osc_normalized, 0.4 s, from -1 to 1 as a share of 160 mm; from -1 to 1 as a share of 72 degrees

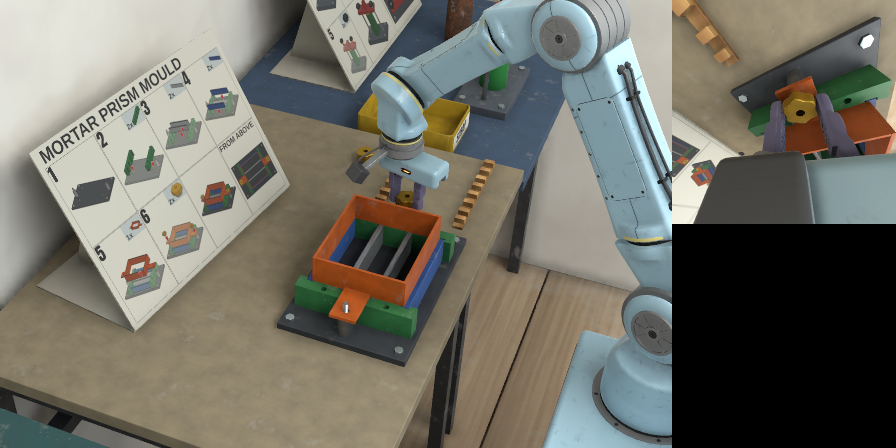R 512 -153 877, -1 1 -100, -97 24 1, 32. Camera 102 1130 1893, 29 -72 -63, -92 -39 2

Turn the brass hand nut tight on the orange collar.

[-0.056, -0.058, 0.005, -0.005, -0.005, -0.670, 0.42]
